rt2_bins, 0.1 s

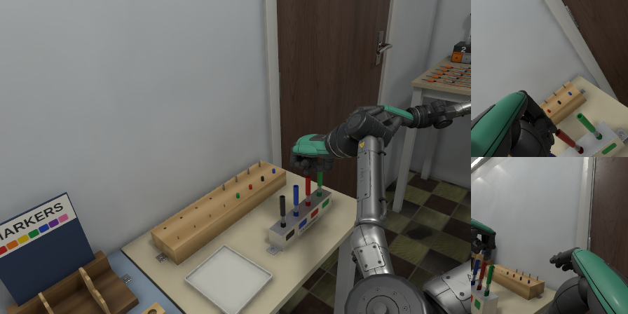R 489 -127 141, 31 79 -53, 69 19 70, 96, tips 15 -12 123, 21 106 124, 4 106 125, -13 107 122, -28 104 102. L 502 139 152, 25 -2 -97, -96 10 -25, 0, tips 21 -44 80, 17 -50 125, 6 -44 74, -10 -40 66, -22 -39 60. Base. Camera 114 709 610, 64 -57 -51, -70 -70 -10

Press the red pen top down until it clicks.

0 128 128 128 128 128 128 0 128 128 128 128 128 128 128 128 128 128 128 128 128 128 128 128 128 128 128 128 128 255 128 128 128 128 129 128 128 128 128 128 128 128 128 128 128 128 128 128
